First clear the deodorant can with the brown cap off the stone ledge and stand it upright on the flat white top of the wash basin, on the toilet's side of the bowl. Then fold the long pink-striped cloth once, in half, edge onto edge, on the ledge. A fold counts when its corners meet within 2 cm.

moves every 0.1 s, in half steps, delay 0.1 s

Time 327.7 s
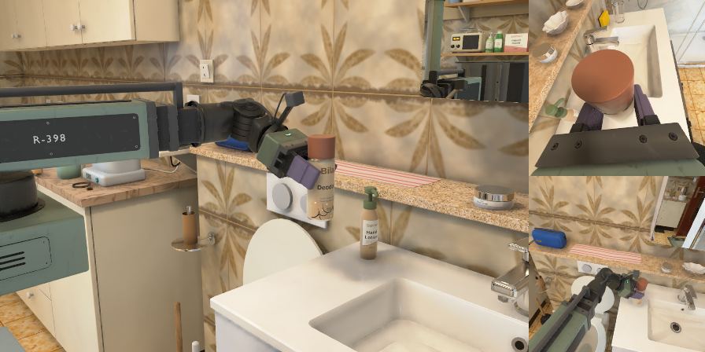C514 R529553459572545447441500419046e472531473

R500548500e501542498
R500556500e501544496
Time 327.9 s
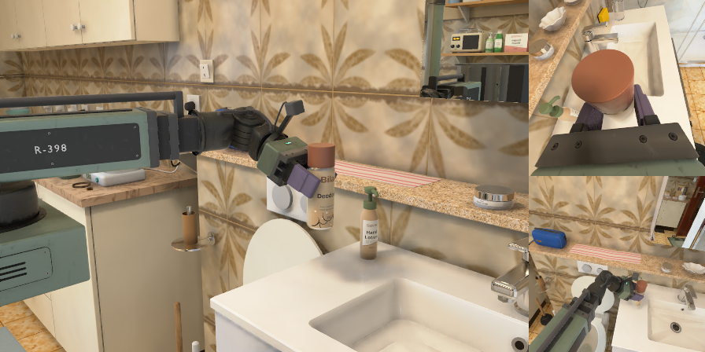C514 R529558459572546448441500419046e472535473

R500554500e501544498
R498552499e499544498
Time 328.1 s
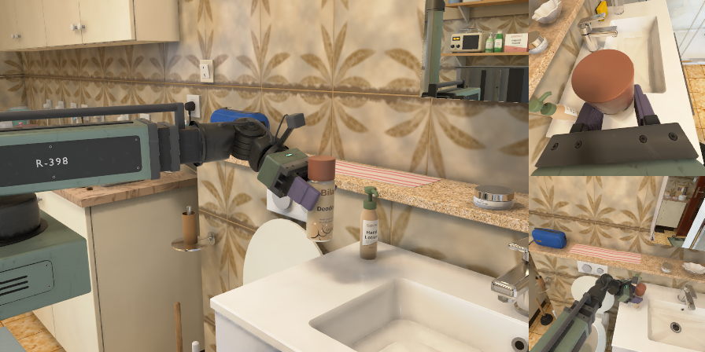C514 R529563459571547448441500419046e472541473

R498550499e499544498
R500550500e500542500
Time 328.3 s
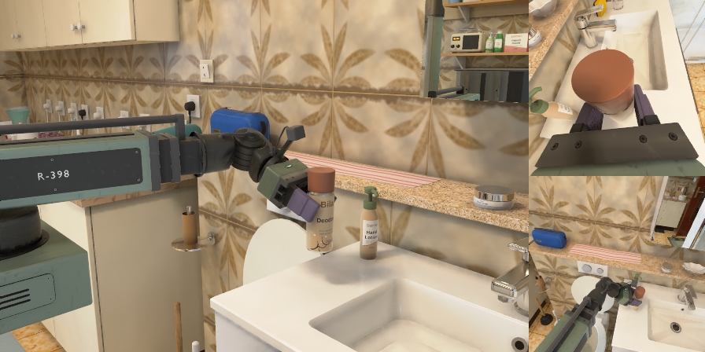C514 R529568459571547448441500419046e472546473

R500550500e500542500
R500548500e500542500
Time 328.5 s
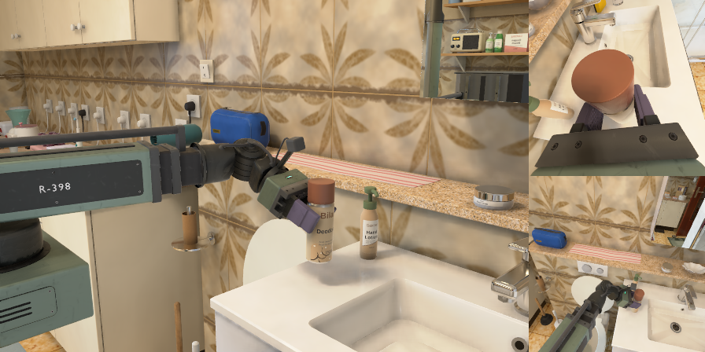C514 R529573459571547448441500419046e472551473

R500544500e498544499
R500536500e498544501
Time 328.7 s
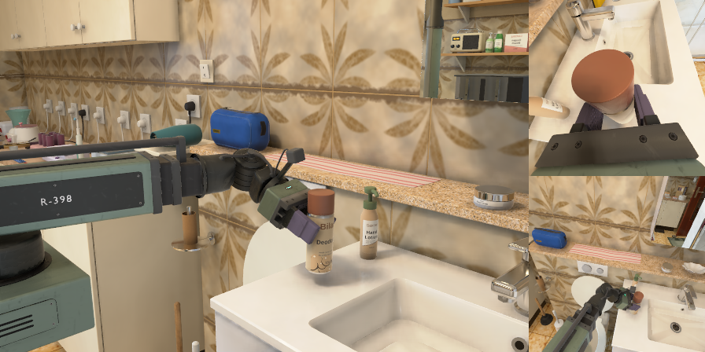C514 R529578459571546448441500419046e472555473

R500522500e498526501
hold
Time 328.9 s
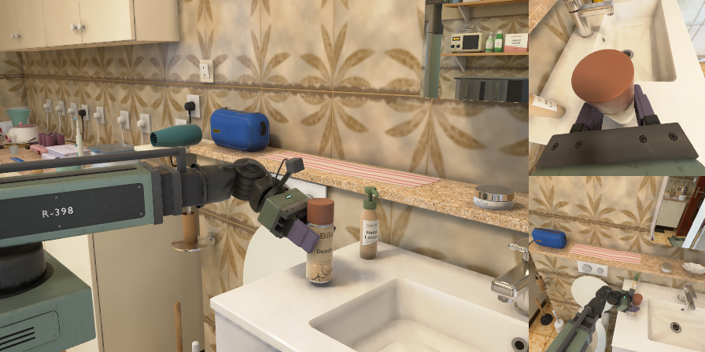C514 R529581459572545447441500419046e472559473

hold
hold
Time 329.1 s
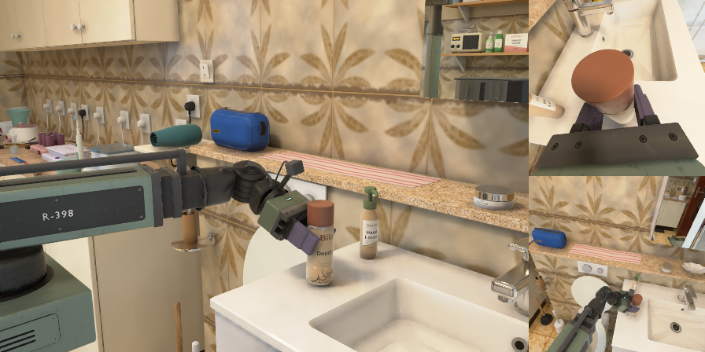C514 R529581459572545447441500419046e472559473

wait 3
R500502500
R500504500e498506499
R500508500e498510499
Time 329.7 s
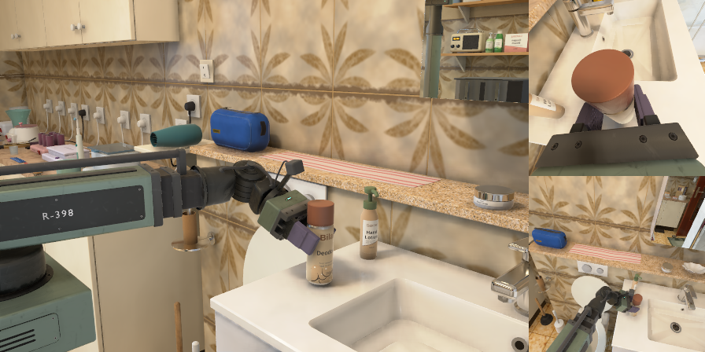C514 R529581459572545447441500419046e472559473

R500508500e498510499
R498508499e498510499
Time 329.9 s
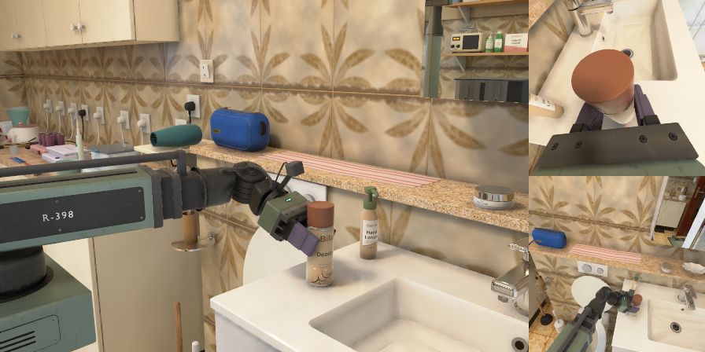C514 R529582459572545447441500419046e472560473

R500500500e500500500
hold
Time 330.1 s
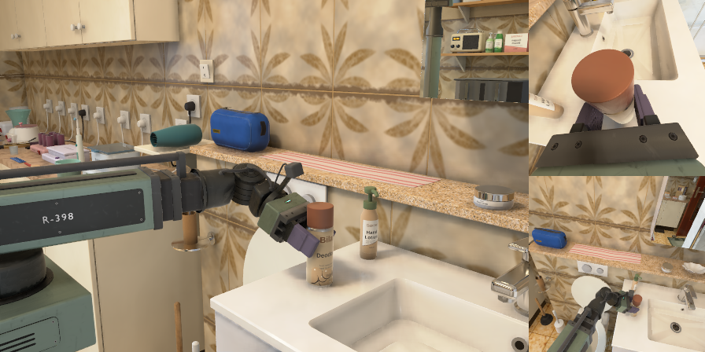C514 R529582459572544447441500419046e471560473

hold
hold
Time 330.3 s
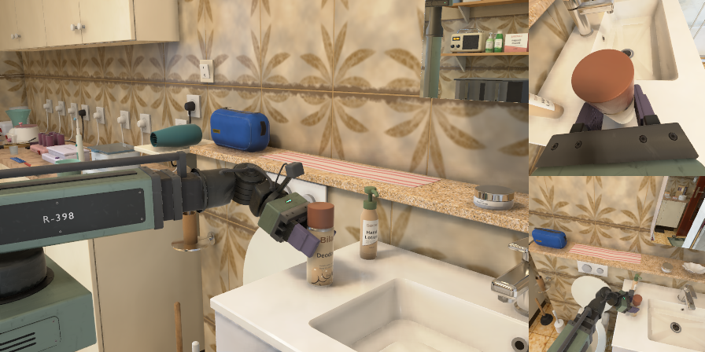C514 R529582459572545447441500419046e472560473

hold
R500500500500500500530
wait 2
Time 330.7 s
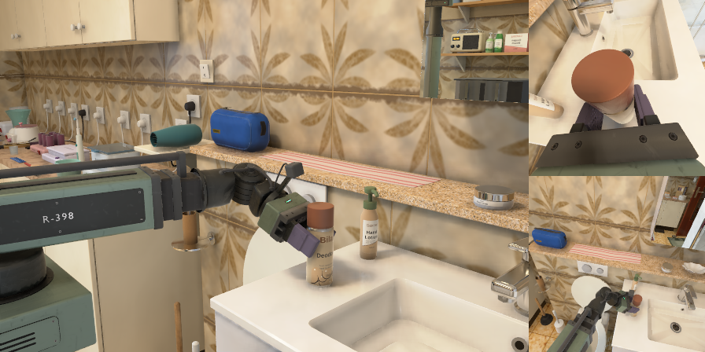C514 R529582459572545447441500419046e472560473

hold
hold
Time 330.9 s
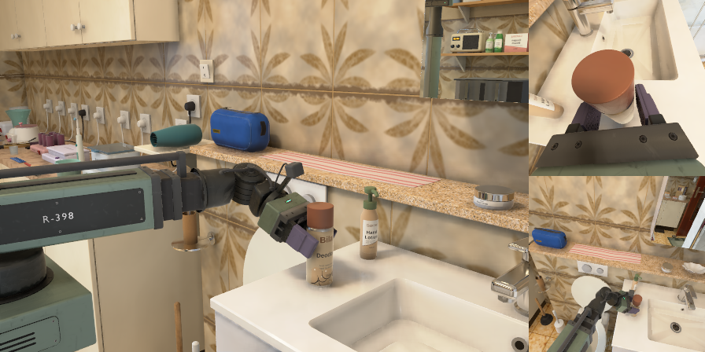C514 R529582459572545447441500419069e472560473

hold
hold
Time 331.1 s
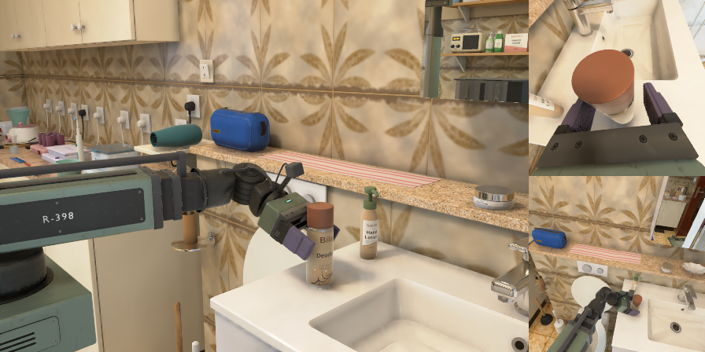C514 R529582459572545447441500419076e472560473

hold
R500498500
R500488500e500488500
R500476500e500474500
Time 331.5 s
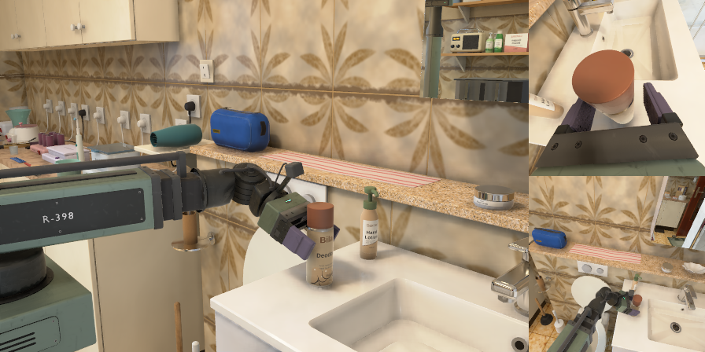C514 R529581459572545447441500419076e472559473

R500464500e500464500
R500454500e500460500
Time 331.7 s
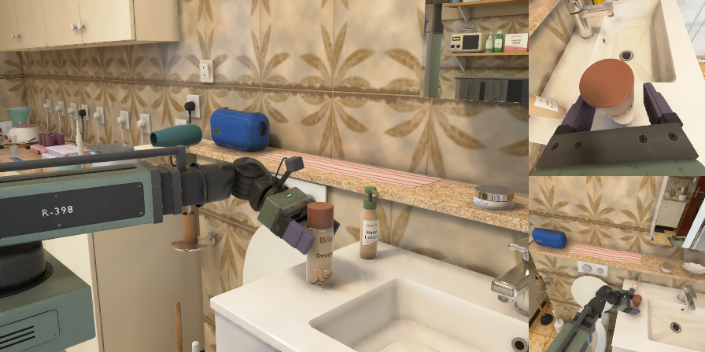C514 R529577459572545447441500419076e472555473

R500444500e498456501
R500446500e498456501
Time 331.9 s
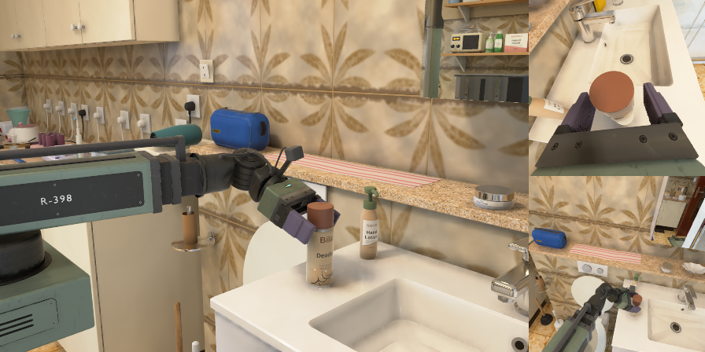C514 R529572459572544447441500419076e471550473

R500448500e500456500
R500448500e500458500
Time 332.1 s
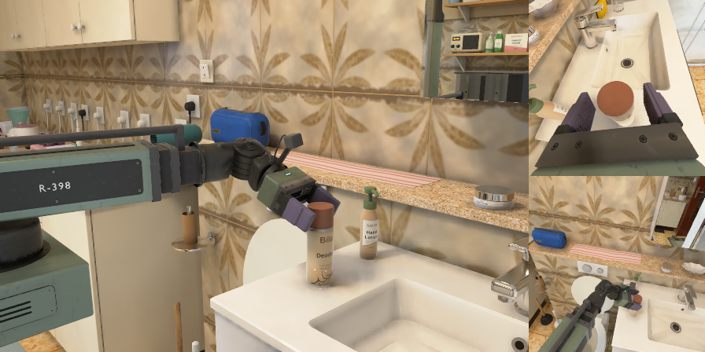C514 R529567459573544447441500419076e471545473

R500450500e500456500
R500452500e500458500
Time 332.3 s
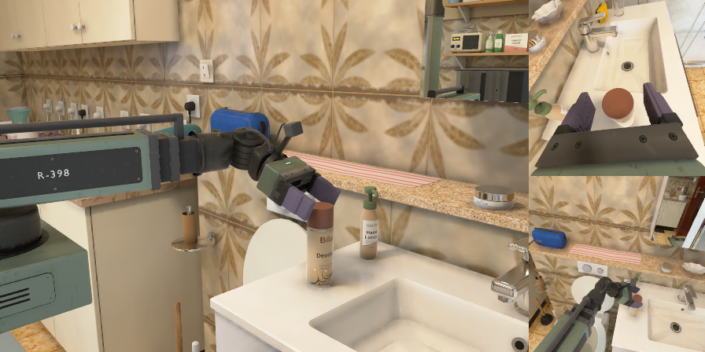C514 R529561459573544447441500419076e471540473

R500450500e500456500
R500450500e500456500
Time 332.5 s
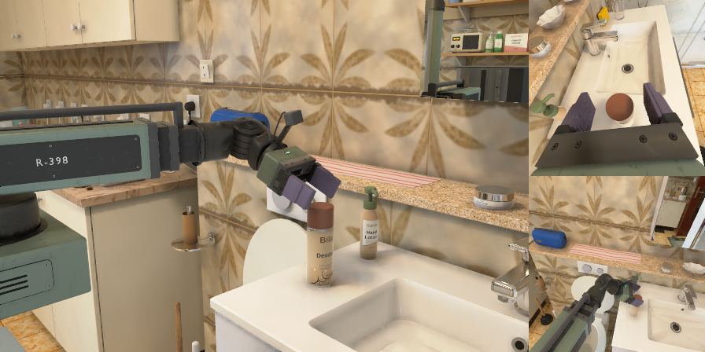C514 R529557459573544447441500419076e471535473

R500450500e500458500
R500450500e500456500
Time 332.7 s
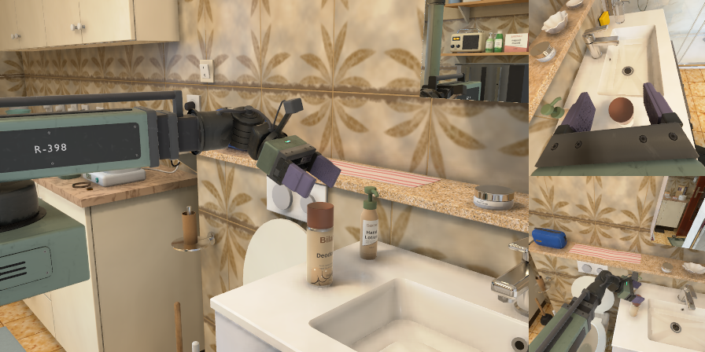C514 R529552459573544447441500419076e471530473

R500450500e500456500
R500452500e500458500
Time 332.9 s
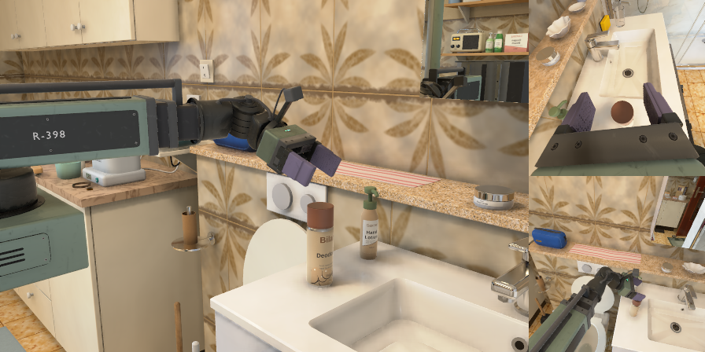C514 R529547459573544447441500419076e471525473

R500460500e502456499
R500472500e502466499
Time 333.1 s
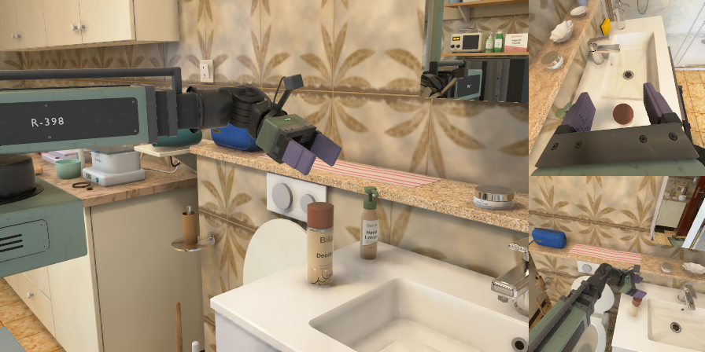C514 R529542459572545447441500419076e471520473

R500486500e502484499
hold
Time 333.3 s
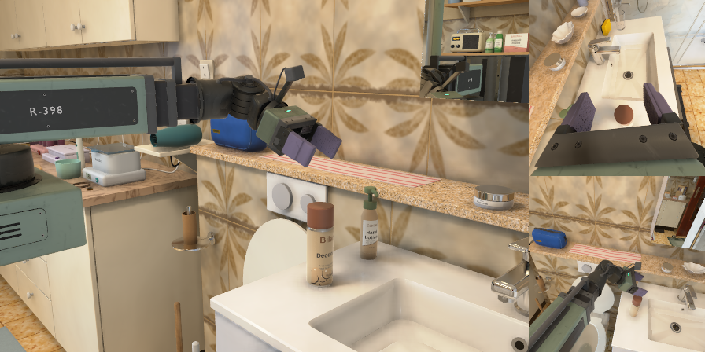C514 R529540459572545447441500419076e472518473

hold
R518506524501490502500
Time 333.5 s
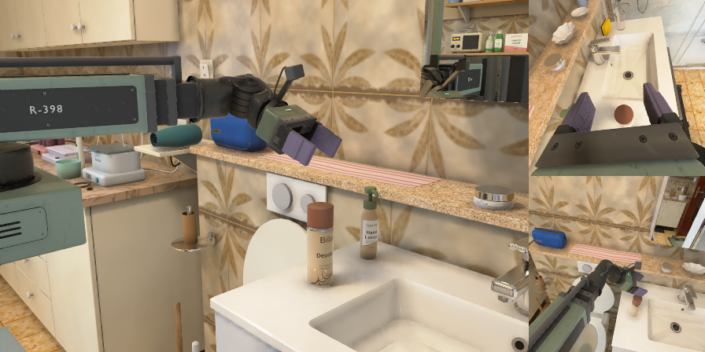C514 R529540459572545447441500419076e472518473

R538512550504480507500
R549518568506474510500
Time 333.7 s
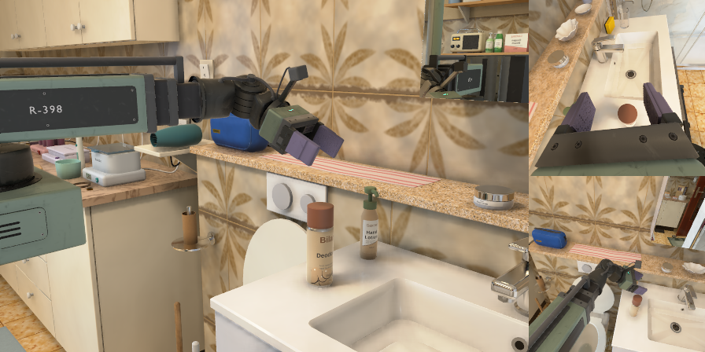C514 R533542464574548453447499415076e475518475

R555518578507470510500
R559520585507466512500
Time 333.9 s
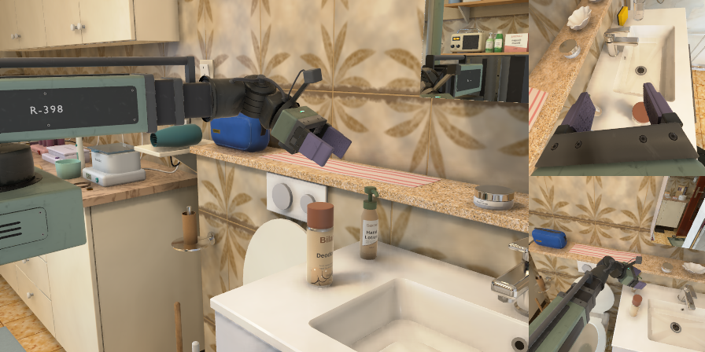C514 R539543473577552463457500410076e479518479

R561524586506464514500
R559524585506466516500
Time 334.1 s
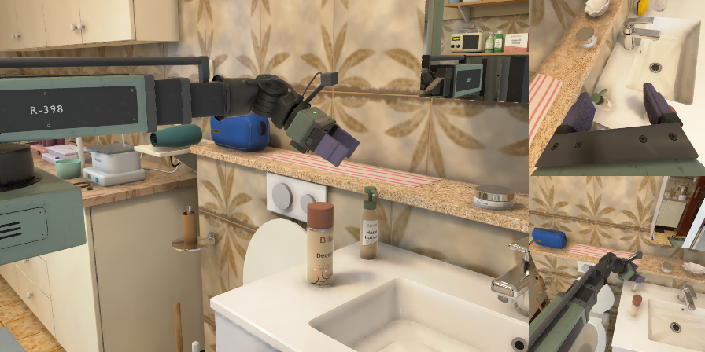C514 R545546482578557474469500405076e486518482

R560524583503466518500
R558524583503466518500
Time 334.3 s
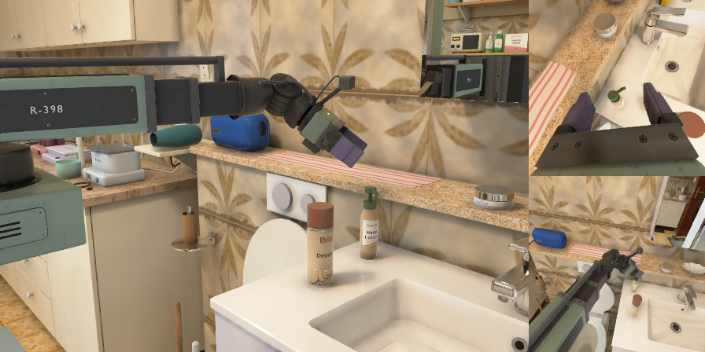C514 R552549491577562484481499402076e493518487

R556524580503466518500
R554524575503468519500
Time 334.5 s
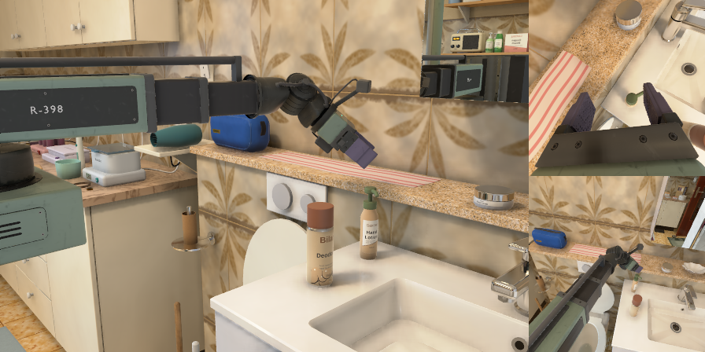C514 R558551500574567494493499400076e500518491

R553526571500468521500
R550524566500468521500
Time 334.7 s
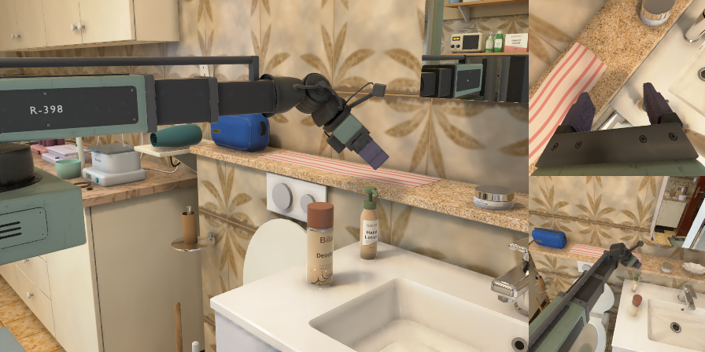C514 R564554508568573503505499400076e509518494

R548522559498468520500
R544522550496468522500
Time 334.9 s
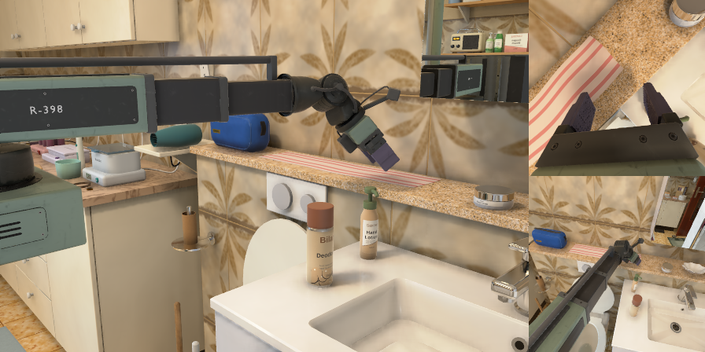C514 R569556514562578510517499401076e517518498

R540524542495470524500
R536522533495472524500
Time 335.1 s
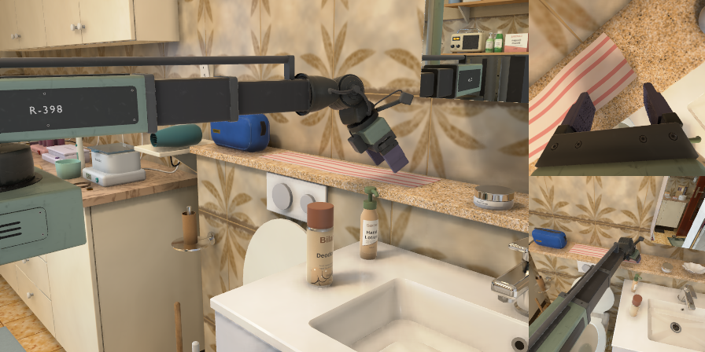C514 R574559519553583515528499404076e526518500

R532522526491474524500
R526522520489474524500
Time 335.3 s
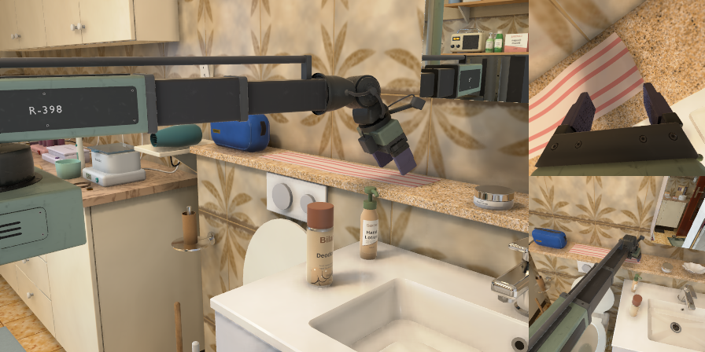C514 R577561522544588517538499407076e534518502

R523520515489476526500
R521518508487478525500
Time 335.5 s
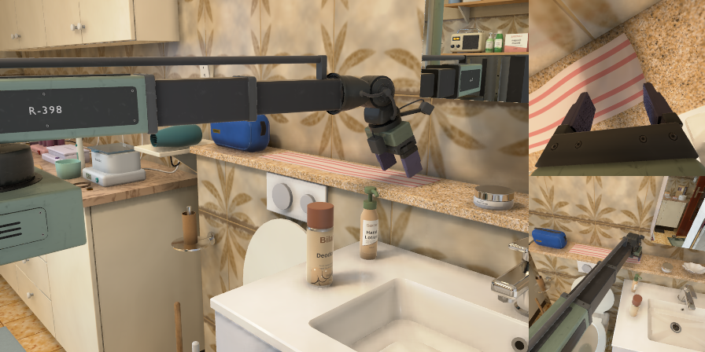C514 R580563524533593517547499412076e541518504

R520516503485478525500
R516514500485480525500
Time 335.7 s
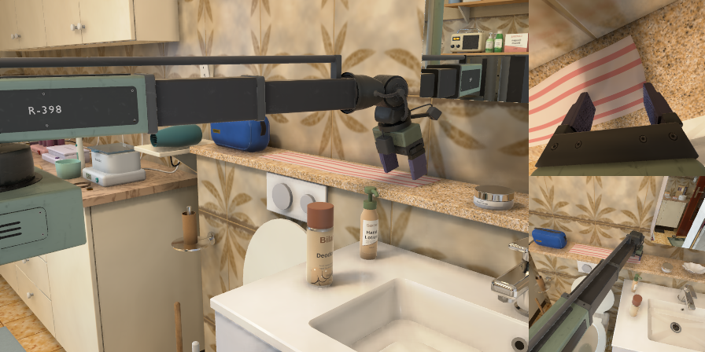C514 R582565524523596514554499416076e548518507

R515510498483480524500
R513508497483482522500
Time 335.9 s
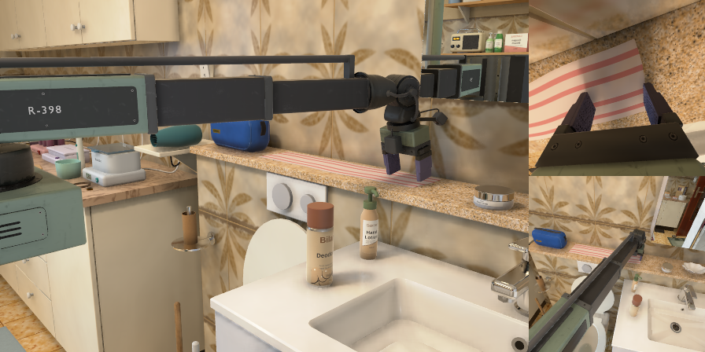C514 R584566524513599509561499420076e555518509

R511504499486486519500
R509502498487490515500
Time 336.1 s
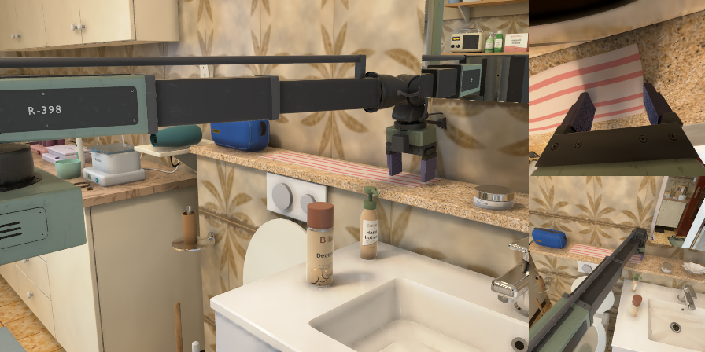C514 R585567524506600504565500424076e560518511

R507502498490492512500
hold
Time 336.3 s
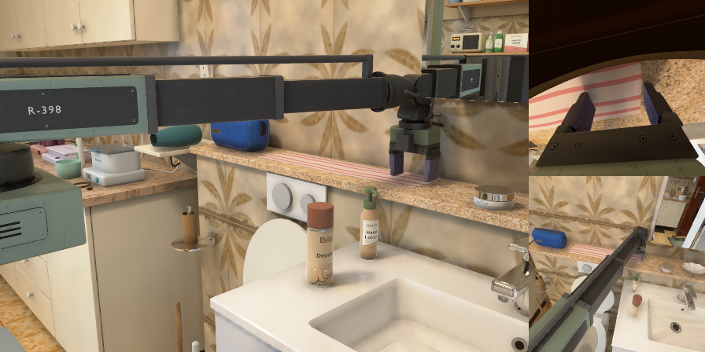C514 R586567524501600501568500426076e563518513

R500500500498498501500
R500498500
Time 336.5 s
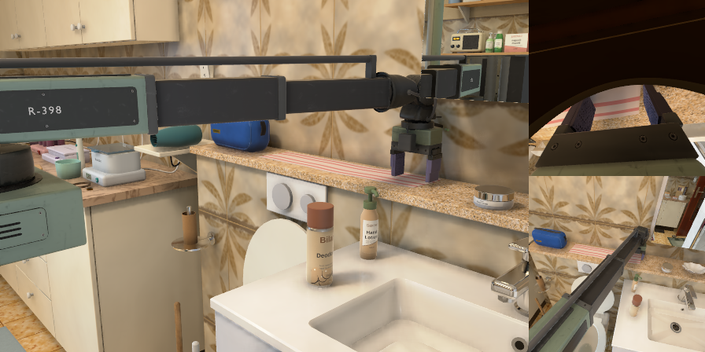C514 R586567524500600500568500427076e563518513

R500500500500500500500
R502500501
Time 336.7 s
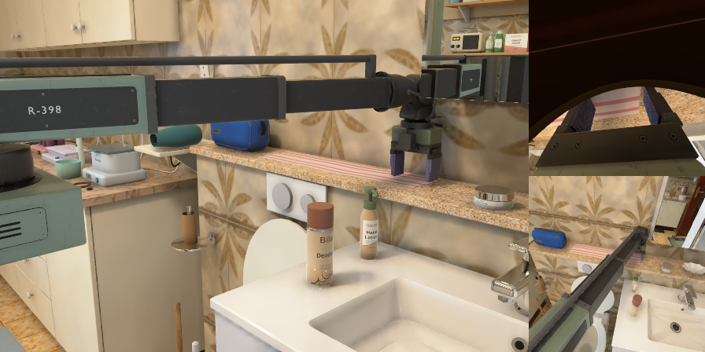C514 R586567524500600500568500427076e563518513

R508500502502504501500
R514500502503508503500
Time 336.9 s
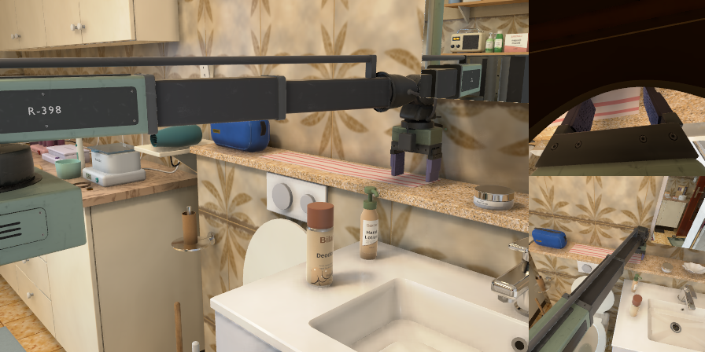C514 R587567524500600500567500426076e564518513

R510500501
hold
